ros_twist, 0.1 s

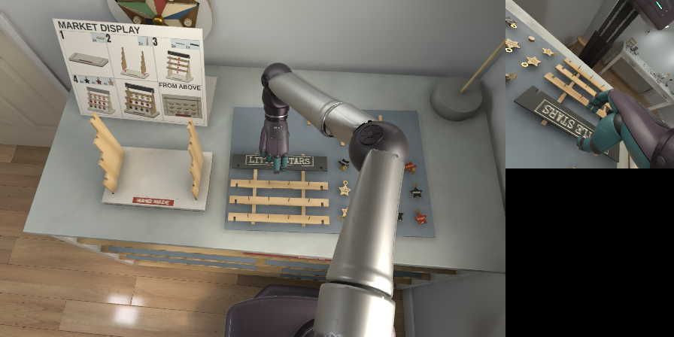R 545 102 64, -1 0 -100, -100 -4 1, 56, tips 15 11 124, 24 82 125, 6 82 125, -10 40 67, -21 39 59. Base. Camera 124 109 988, 38 7 -92, 9 -100 -4

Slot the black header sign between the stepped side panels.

twist: {linear: {x: -0.006, y: -0.001, z: -0.018}, angular: {x: 0.00, y: 0.00, z: 0.00}}
gripper: {position: 0.056}
thumb: {thumb_x: 0.000, thumb_y: 0.000, thumb_z: 0.000}
index: {index_x: 0.000, index_y: 0.000, index_z: 0.000}
middle: {middle_x: 0.000, middle_y: 0.000, middle_z: 0.000}
ring: {ring_x: 0.000, ring_y: 0.000, ring_z: 0.000}
little: {little_x: 0.000, little_y: 0.000, little_z: 0.000}
cmd_vel: {linear: {x: 0.000, y: 0.000}, angular: {z: 0.00}}
